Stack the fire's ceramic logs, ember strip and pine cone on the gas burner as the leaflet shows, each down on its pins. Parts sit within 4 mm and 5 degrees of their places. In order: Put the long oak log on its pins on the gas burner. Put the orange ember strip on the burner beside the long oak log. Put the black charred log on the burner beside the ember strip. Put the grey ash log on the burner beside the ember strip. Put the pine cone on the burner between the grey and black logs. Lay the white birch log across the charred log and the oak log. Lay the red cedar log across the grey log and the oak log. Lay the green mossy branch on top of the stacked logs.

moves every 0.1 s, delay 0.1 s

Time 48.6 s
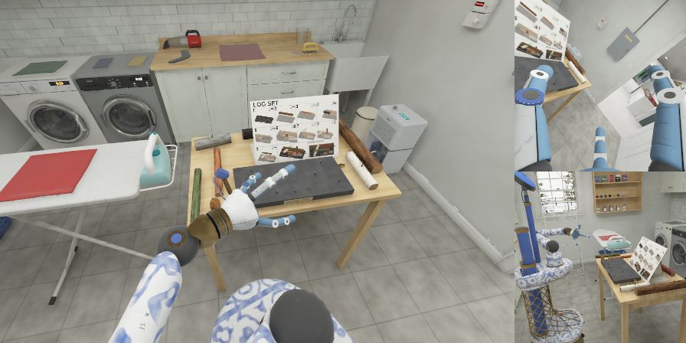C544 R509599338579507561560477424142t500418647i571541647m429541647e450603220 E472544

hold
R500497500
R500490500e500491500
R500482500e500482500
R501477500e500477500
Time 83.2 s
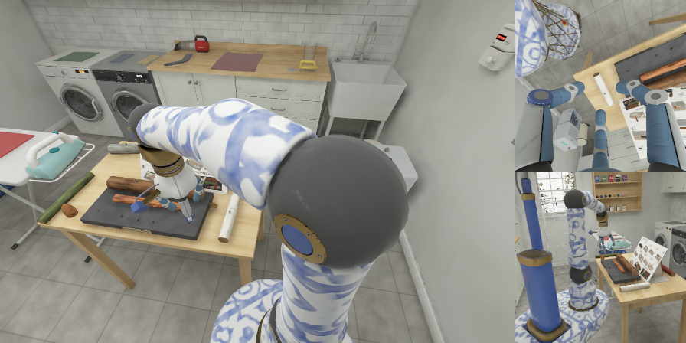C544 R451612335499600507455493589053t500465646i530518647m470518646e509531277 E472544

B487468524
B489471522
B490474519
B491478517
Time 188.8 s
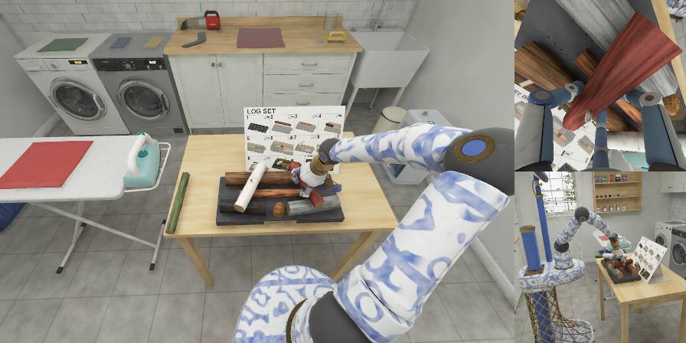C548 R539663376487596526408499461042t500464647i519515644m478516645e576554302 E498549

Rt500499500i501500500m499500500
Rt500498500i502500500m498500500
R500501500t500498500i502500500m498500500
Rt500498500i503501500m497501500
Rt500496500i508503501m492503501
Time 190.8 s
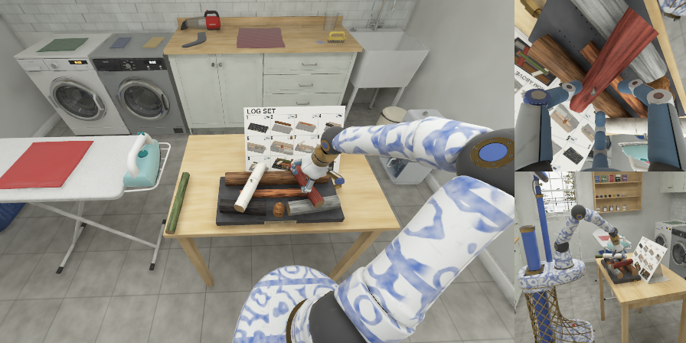C548 R535649376487596526407498462056t500463646i531518646m469518646e574549296 E498549

R459478500497503502500t500499501i503502501m497501501
R449483500497504502500e478494512
R444488500497504502500
R442491500497504502500
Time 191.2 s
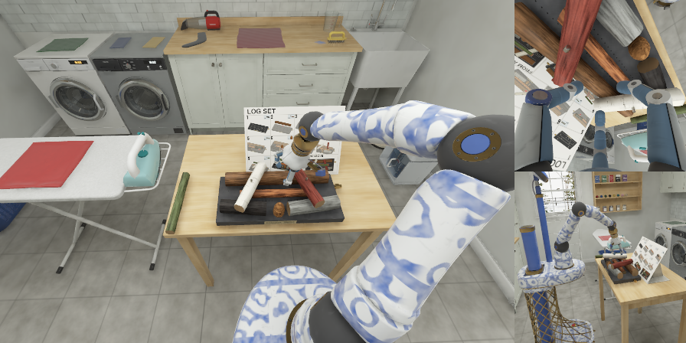C548 R513642376487597522405494468059t500462647i533519647m467518646e564546300 E498549

R441494499496505503500
R441496499496505503500
R442498499496505502500
R442500500497505502500
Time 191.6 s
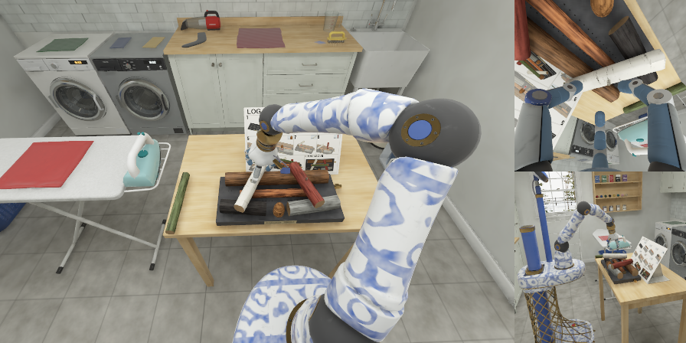C548 R490641376486597518404490475060t500462647i533519647m467518646e551547310 E498549

R441502500497505503500e470513524
R442504499496505503500e470516524
R442505499496504502500e466517523
R442507499497504502500
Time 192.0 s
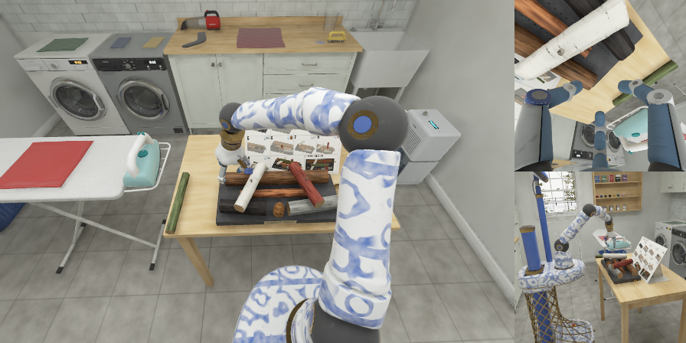C548 R464642376484598513402486483060t500462647i533519647m467519646e536554321 E498549

R443510499497505502500
R444512499497505502500
R444514500497505502500
R445518500497505502500
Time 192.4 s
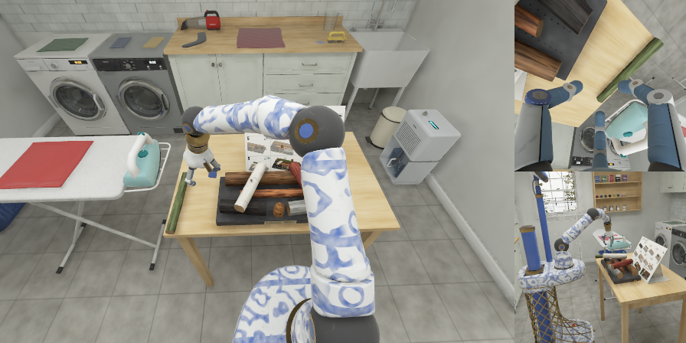C548 R439647375483598509402483491060t500462647i533519647m467519646e517564329 E498549

R448524500498505502500
R452528500498504502500
R462532500498504502500
R473533500499503502500e477532505
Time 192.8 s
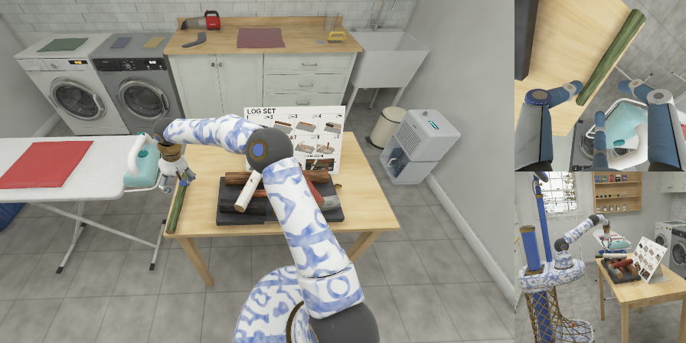C548 R418659375482598506402482499060t500462647i533519647m467519646e499579332 E498549

R485528501499502502500
R495520501
R500510501
hold
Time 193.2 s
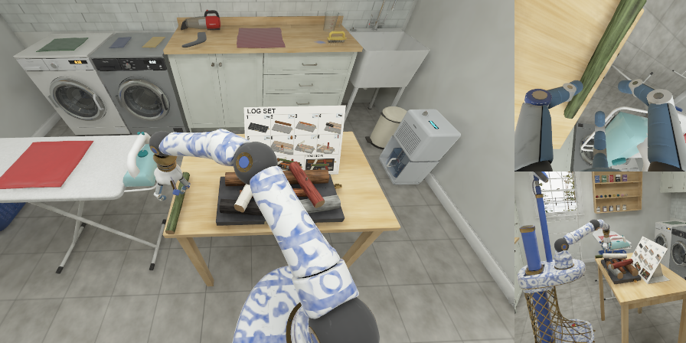C548 R414668375480598505402480500060t500462647i533519647m467519646e495586333 E498549

hold
R500500500
R500501500
R500506500
R500512500
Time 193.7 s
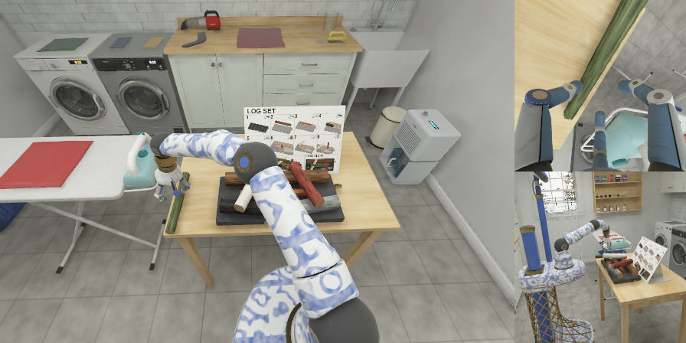C548 R414669375480598505402480500060t500462647i533519647m467519646e495587333 E498549

R500519499
R500524499
R500524500501500500500
R500522500t500503500i498499500m502499500
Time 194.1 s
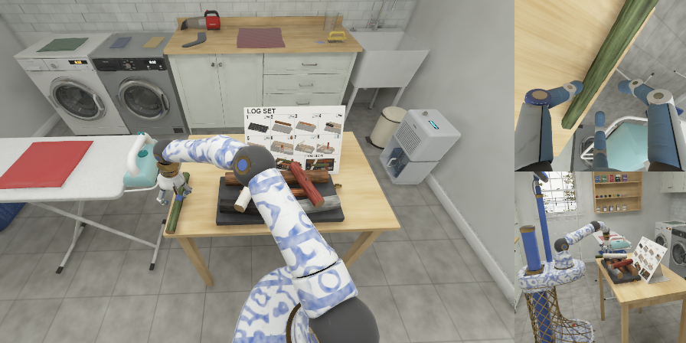C548 R414678375480598505402480501060t500462647i533519647m467519646e494591334 E498549

R500517500t500509500i493496500m507496500
R501513500t500512500i490494500m510495500
R500507500t500506500i490494500m510495500
Rt500497500i490494500m510494500
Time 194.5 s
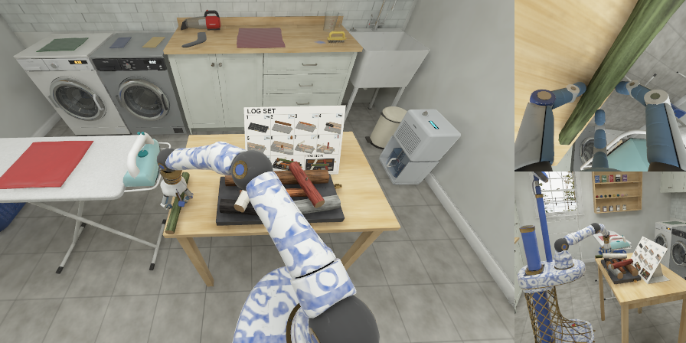C548 R414685375480598506402480500044t500470647i526516647m474516647e493594335 E498549

Rt500506498i496496498m504496498
Rt500514495i492493495m508493495
Rt500519493i488490492m511491492
Ri489490494m510490494
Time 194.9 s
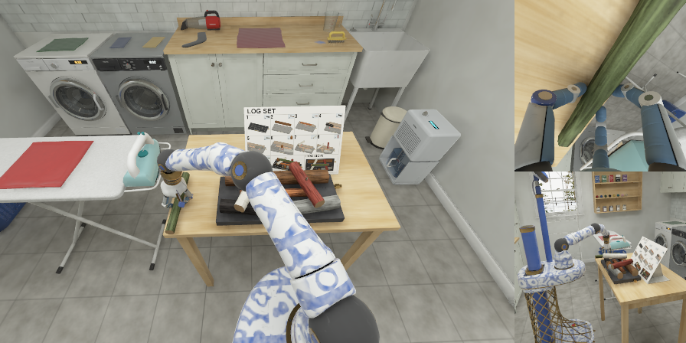C548 R414685375480598506402480500036t500470646i520515645m480514645e493594334 E498549

Rt500516495i492489495m507489496
Ri495489496m505489497
Rm504489497
Rt500516494i496488496m504488497
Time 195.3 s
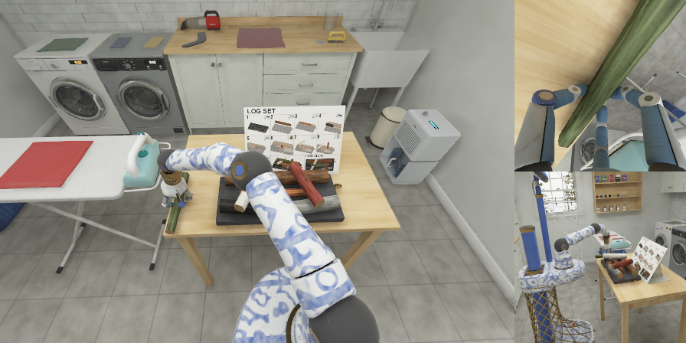C548 R414685375480598506402480500034t500470647i518514644m482514644e493594335 E498549

hold
Ri496488496m503488497
R501498500
R501488500t500517494i497488497m502487497
R500476500
R500470499
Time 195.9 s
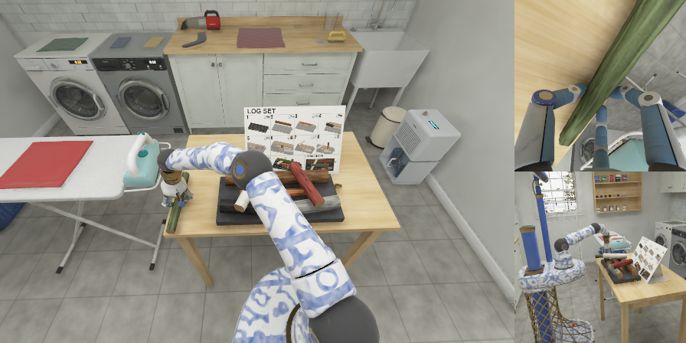C548 R414680375480598506402480500034t500469647i518512644m481512644e494591334 E498549

R500472500i499489497m501488497
R500483500
hold
R500499500i500488497m500488497
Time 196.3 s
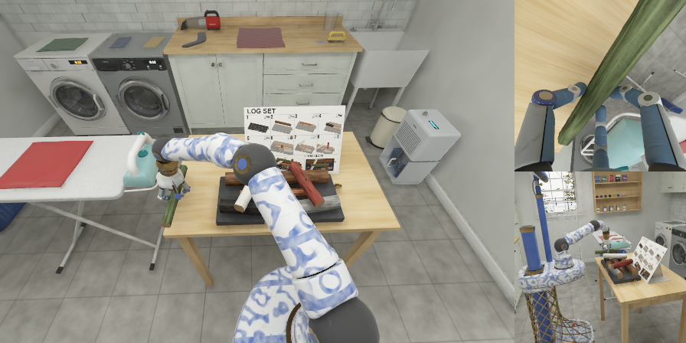C548 R414672375480598506402480500035t500469647i518512644m481512644e495587333 E498549

hold
R501498500
R502492500499502500500
R504483500499505499500
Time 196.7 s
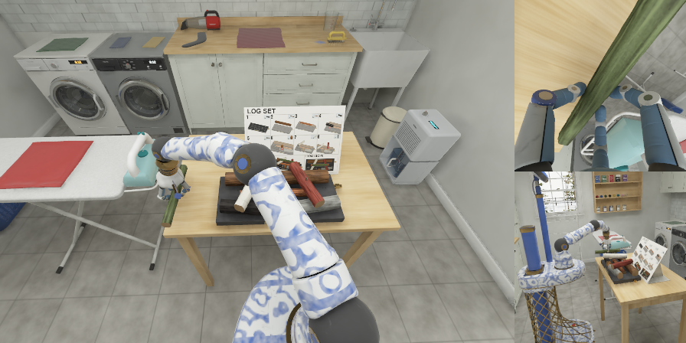C548 R414671375480598505402480502035t500468647i519512644m481512644e495587333 E498549

R512474500499509499500
R523468500498513498500e518474498
R536466502497517498500
R544468503497519498500t500519493i500489498m500489498
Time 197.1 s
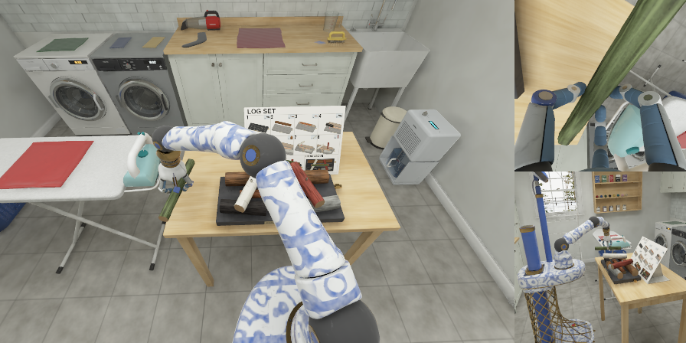C548 R424659375483598507404482521035t500468647i519512644m481512644e502576331 E498549

R550471503497521497500
R553474502497523497500
R554478502497524497500
R555480503498524497500
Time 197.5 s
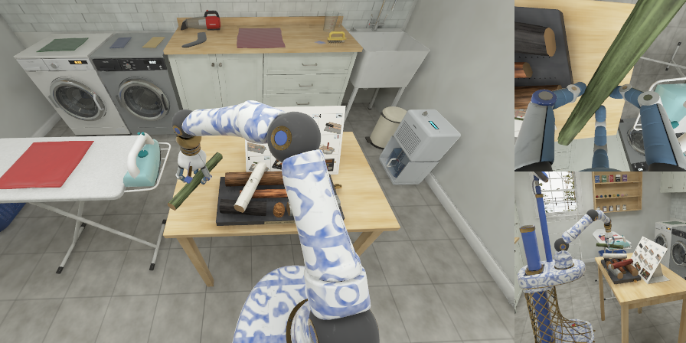C548 R447648376489599508416487552035t500468647i519512644m481512644e516561326 E498549

R556483503498524497500
R556485503498525497500e525479483
R557487503499525497500e523481483
R558489503500525497500e520482481
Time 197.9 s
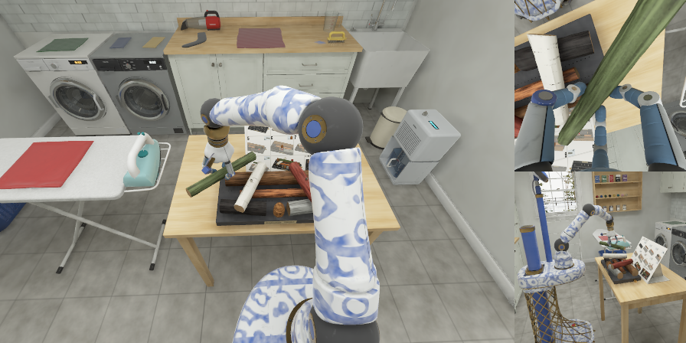C548 R471641377496600509441491580035t500468647i519512644m481512644e527550317 E498549

R557491502500524497500t500520492
R558494502500523497500
R558497503500522497500
R557500503501521497500
